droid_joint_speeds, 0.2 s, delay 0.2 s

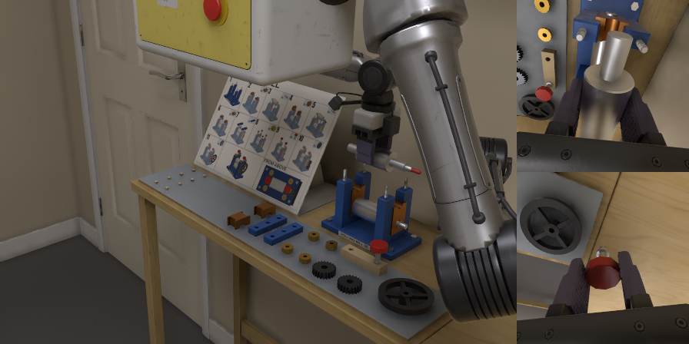R joints -14 33 -21 123 25 -96 4, 273 -262 139, 0 0 -100, 50 -87 0, 34. L joints 52 23 -87 103 54 -87 -10, 404 37 194, -1 1 -100, 100 -1 -1, 42. Torso joints 624. Base. Camera -568 -680 668, 61 68 -40, 75 -67 1

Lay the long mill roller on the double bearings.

[-0.01, 0.00, 0.00, 0.00, 0.00, 0.00, 0.00, 1.00, -0.04, -0.02, -0.03, -0.08, -0.05, 0.07, -0.04, 0.65, 0.000, 0.000, 0.000, 0.00]
